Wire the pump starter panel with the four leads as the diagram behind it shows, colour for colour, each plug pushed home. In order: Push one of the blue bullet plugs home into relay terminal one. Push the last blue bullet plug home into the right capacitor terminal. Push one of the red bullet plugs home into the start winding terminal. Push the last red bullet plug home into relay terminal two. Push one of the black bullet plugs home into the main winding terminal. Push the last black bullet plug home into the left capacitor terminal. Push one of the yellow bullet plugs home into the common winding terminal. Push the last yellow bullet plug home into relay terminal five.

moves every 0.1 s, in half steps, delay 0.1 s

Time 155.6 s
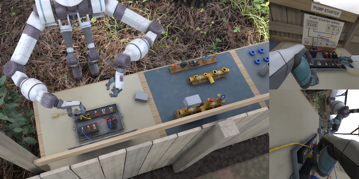C563 R433908399550559436579498561000t525544633i527567636m509556579e304903485 L478898442441574470455500589013t524465633i526418635m509446593e561886575

Rt502509496m500500499
Rt502511495i502489494m500500501
R498508499t503519490i504482489
R497510496t504526485i505477483
R497514496
R497516496t504526484i506475482m500500499
R497518496
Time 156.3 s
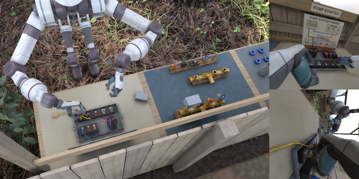C563 R433909399550559436579498561000t525544634i527568636m509556580e304904486 L478897442441574470455500589013t524465633i526418635m509446593e561886575

R498518495
R497516496
R497518496
hold
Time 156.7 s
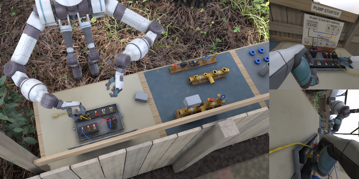C563 R432910399550559436579498561000t525545634i527568637m509556579e304904486 L478897442441574469455500589013t524465633i526418635m509446593e561886575

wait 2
R499514497t501514493i503485492
R499510497t501500500i500499500
R500504500t500499500i500501500
R500500500
R500498500t500499500i500502500
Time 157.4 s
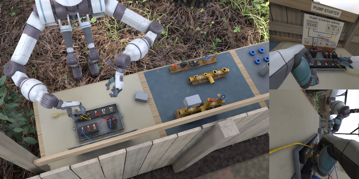C563 R432910399550559437580498561000t525544634i527568637m509556579e304904486 L478898442441574470455500589013t524465633i526418635m509446593e561886575

Rt500498500
Rt500495500i499506500m500500501
R498498503t500492500i499509499m500499506 L496500500
R485490519t499491501i498511499m500500507e475490509 L473500492e491500479
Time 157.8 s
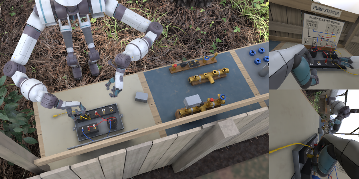C563 R432909399550559437579498561003t525541634i527573636m509556580e304904486 L478898442441575470455500589013t524465633i526418635m509446593e561886575

R467478539t499495499i499507499m500500507e451484518 L445500483e480506457
R448460556m500500507 L414498473500502500500e466514433
R439446564t500501499m500499506 L397496468e454520417
R437432556t500501500 L389500466e445520410
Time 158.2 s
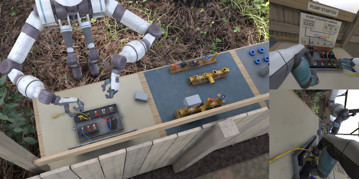C563 R425904408550559436580498560013t524534633i526581635m509555589e291899491 L465897438440574470455500590013t524465633i526418635m509446593e555889563

R435422544m500500502 L389504466e440520410
R433414527 L390504464500502500500e437518412
R430412514 L390506464e432516416
R431410501 L389508466e427514421
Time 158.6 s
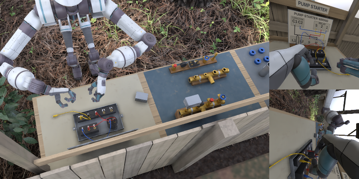C563 R411888416550559436580498560012t524535633i526581635m509555592e280891496 L442898430440574471456499590013t524465633i526418635m509446593e542892544

R430410493 L389512465498502499500e425516424
R429414488 L389518466e423516429
R426416484 L392522463e420516435
R424418480 L393528466499502502500e418518441
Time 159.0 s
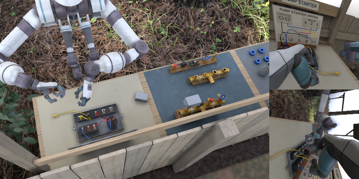C563 R397869415550559436579498561012t524535633i526581635m509555592e274883497 L419901423440575472458500591013t524465633i526418635m509446593e526895529

R427424480 L397538468e419524448
R439438482 L405554470500502500500e424530460
R459456487 L417566472498504499500e433534472
R479478493 L446568482e456534489
